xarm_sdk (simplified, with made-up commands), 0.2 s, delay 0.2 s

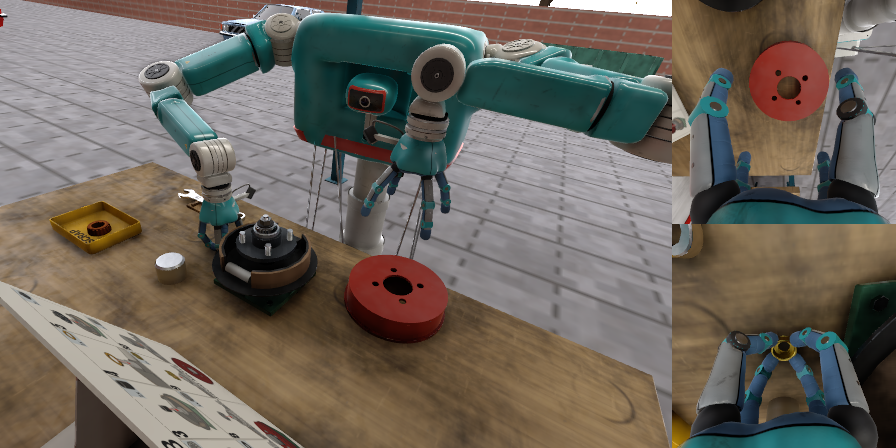R 396 -201 12, 0 3 -100, 83 56 2, 22, tips 0 -18 122, 18 0 122, 0 18 122, -18 0 122. L 358 181 220, 0 0 -100, -78 -63 1, 126, tips 0 73 123, 72 0 123, 0 -72 123, -73 0 123. Base. Camera 872 271 488, -78 -33 -53, -44 89 9
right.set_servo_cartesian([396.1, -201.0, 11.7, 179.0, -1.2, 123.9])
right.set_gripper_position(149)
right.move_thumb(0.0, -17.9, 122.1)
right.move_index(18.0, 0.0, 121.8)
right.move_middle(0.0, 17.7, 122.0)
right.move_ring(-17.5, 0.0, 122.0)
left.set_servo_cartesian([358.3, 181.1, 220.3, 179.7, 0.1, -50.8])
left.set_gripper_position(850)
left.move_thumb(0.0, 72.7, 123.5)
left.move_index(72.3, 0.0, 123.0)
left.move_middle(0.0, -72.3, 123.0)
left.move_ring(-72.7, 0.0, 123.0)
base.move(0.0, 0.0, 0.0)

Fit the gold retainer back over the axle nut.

right.set_servo_cartesian([395.3, -204.3, 30.8, 178.1, -2.6, 123.4])
right.set_gripper_position(51)
right.move_thumb(0.0, -7.7, 117.4)
right.move_index(3.2, 0.0, 115.1)
right.move_middle(0.0, 2.1, 114.9)
right.move_ring(-2.6, 0.0, 115.3)
left.set_servo_cartesian([359.5, 168.2, 223.1, 177.8, -1.9, -50.8])
left.set_gripper_position(709)
left.move_thumb(0.0, 59.6, 123.7)
left.move_index(57.7, 0.0, 123.4)
left.move_middle(0.0, -57.3, 123.3)
left.move_ring(-58.0, 0.0, 123.4)
base.move(0.1, 0.0, 0.0)
